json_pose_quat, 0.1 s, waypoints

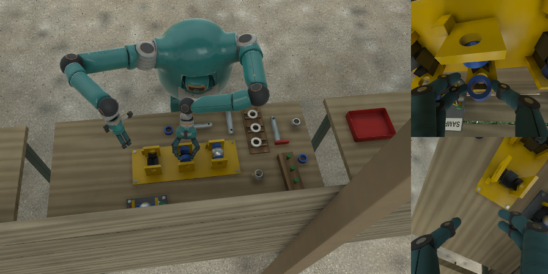R 420 -370 202, 0 -1 -100, 83 56 -1, 66, tips 0 -42 145, 12 41 147, -12 41 146. L 482 -96 96, 59 -10 -80, 19 98 1, 44, tips 0 28 146, 12 -41 146, -12 -27 148. Base. Camera 1209 -130 1558, -48 8 -87, 12 99 2
{"right": {"position": [0.420, -0.370, 0.202], "rotation": [0.000, -0.467, -0.884, 0.004], "gripper": 0.066, "thumb": [0.000, -0.042, 0.145], "index": [0.012, 0.041, 0.147], "middle": [-0.012, 0.041, 0.146]}, "left": {"position": [0.482, -0.096, 0.096], "rotation": [0.313, 0.092, 0.945, -0.025], "gripper": 0.044, "thumb": [0.000, 0.028, 0.146], "index": [0.012, -0.041, 0.146], "middle": [-0.012, -0.027, 0.148]}, "base": [0.000, 0.000, 0.000]}

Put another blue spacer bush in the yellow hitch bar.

{"right": {"position": [0.420, -0.369, 0.202], "rotation": [0.000, -0.468, -0.884, 0.005], "index": [0.012, 0.042, 0.146], "middle": [-0.012, 0.042, 0.146]}, "left": {"position": [0.487, -0.096, 0.071], "rotation": [0.328, 0.097, 0.939, -0.023], "gripper": 0.030, "thumb": [0.000, 0.019, 0.144], "index": [0.012, -0.042, 0.146], "middle": [-0.012, -0.016, 0.146]}, "base": [-0.001, 0.000, 0.000]}
